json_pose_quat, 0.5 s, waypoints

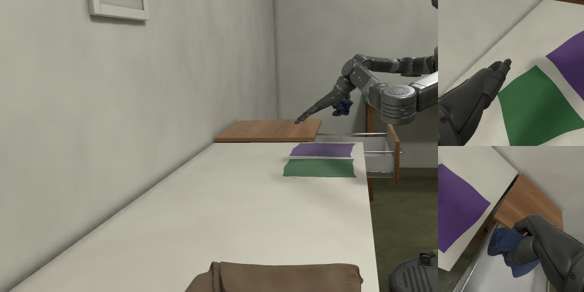R 460 -333 932, -6 0 -100, 100 0 -6, 20, tips 14 27 125, 22 62 125, 4 62 126, -12 57 122, -28 58 110. L 499 157 933, 0 0 -100, -100 0 0, 30, tips 55 -104 74, 26 -144 97, 4 -154 102, -18 -145 97, -40 -123 85. Base. Camera 386 1777 1227, 31 -93 -21, -95 -30 -7
{"right": {"position": [0.460, -0.333, 0.932], "rotation": [0.021, -0.706, -0.707, 0.023], "gripper": 0.020, "thumb": [0.014, 0.027, 0.125], "index": [0.022, 0.062, 0.125], "middle": [0.004, 0.062, 0.126], "ring": [-0.012, 0.057, 0.122], "little": [-0.028, 0.058, 0.110]}, "left": {"position": [0.499, 0.157, 0.933], "rotation": [0.001, -0.708, 0.706, 0.000], "gripper": 0.030, "thumb": [0.055, -0.104, 0.074], "index": [0.026, -0.144, 0.097], "middle": [0.004, -0.154, 0.102], "ring": [-0.018, -0.145, 0.097], "little": [-0.040, -0.123, 0.085]}, "base": [0.000, 0.000, 0.000]}

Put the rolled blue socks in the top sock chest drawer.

{"right": {"position": [0.460, -0.333, 0.933], "gripper": 0.005, "thumb": [0.015, 0.031, 0.124], "index": [0.021, 0.061, 0.125], "middle": [0.004, 0.062, 0.125], "ring": [-0.012, 0.055, 0.121], "little": [-0.028, 0.059, 0.110]}, "left": {"position": [0.499, 0.156, 0.933], "index": [0.026, -0.144, 0.096], "little": [-0.039, -0.123, 0.085]}, "base": [0.003, -0.013, 0.002]}
